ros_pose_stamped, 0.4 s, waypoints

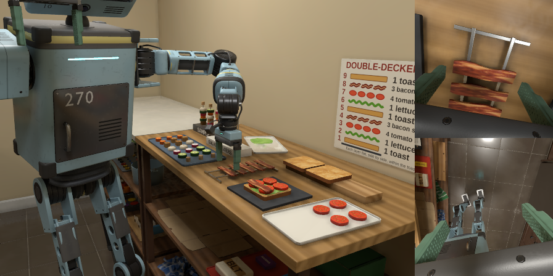R 359 -240 467, 0 0 -100, 0 -100 0, 110. L 357 347 51, 1 0 -100, -94 34 -1, 110. Base. Camera 1132 -589 457, -66 71 -25, 73 68 0
right_pose: {position: {x: 0.3593, y: -0.2399, z: 0.4670}, orientation: {x: -1.000, y: 0.000, z: -0.001, w: 0.000}}
right_gripper: {position: 0.1100}
left_pose: {position: {x: 0.3567, y: 0.3469, z: 0.0505}, orientation: {x: -0.574, y: 0.819, z: -0.003, w: 0.001}}
left_gripper: {position: 0.1100}
base: {forward: 0.0000, left: 0.0000, turn_left: 0.000}

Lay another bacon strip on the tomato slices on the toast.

right_pose: {position: {x: 0.3594, y: -0.2399, z: 0.4669}, orientation: {x: -1.000, y: 0.000, z: -0.001, w: 0.000}}
left_pose: {position: {x: 0.3573, y: 0.3461, z: 0.0222}, orientation: {x: -0.571, y: 0.821, z: 0.002, w: 0.001}}
